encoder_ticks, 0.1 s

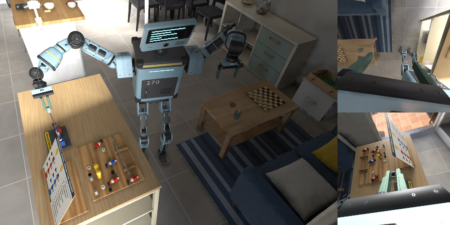R joints 36 131 -67 82 11 55 -93, 282 -720 364, 71 18 -69, 25 -97 0, 15. L joints 14 132 25 105 137 -97 28, 334 367 513, 0 0 -100, 0 -100 0, 110. Torso joints 488. Base. Camera 1423 -359 1403, -67 23 -71, 25 97 8
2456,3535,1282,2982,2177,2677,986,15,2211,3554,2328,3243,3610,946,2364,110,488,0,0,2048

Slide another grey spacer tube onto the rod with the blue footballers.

2464,3520,1270,2988,2174,2661,975,0,2211,3554,2328,3244,3611,946,2365,110,488,0,0,2048
